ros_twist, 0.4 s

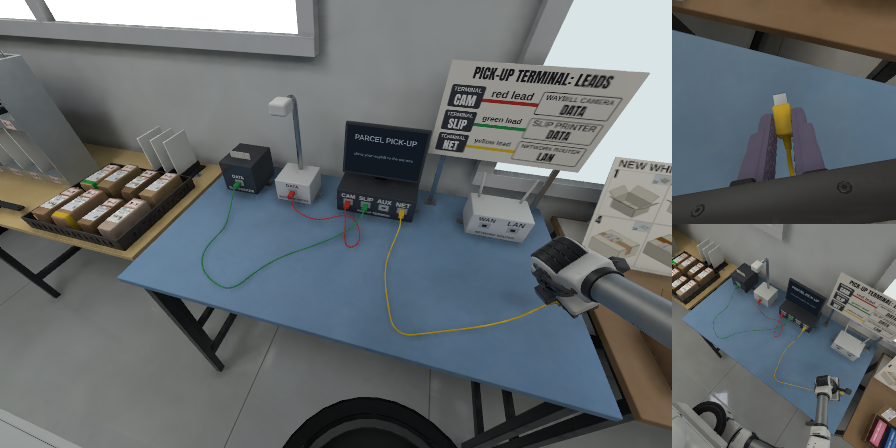R 703 -370 81, 30 -51 -81, -86 -51 0, 15. Base. Camera 249 24 626, 69 21 -69, 29 -96 0

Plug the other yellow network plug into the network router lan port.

twist: {linear: {x: 0.111, y: 0.038, z: 0.004}, angular: {x: 0.02, y: 0.02, z: 0.68}}
gripper: {position: 0.008}
cmd_vel: {linear: {x: 0.000, y: 0.000}, angular: {z: 0.000}}
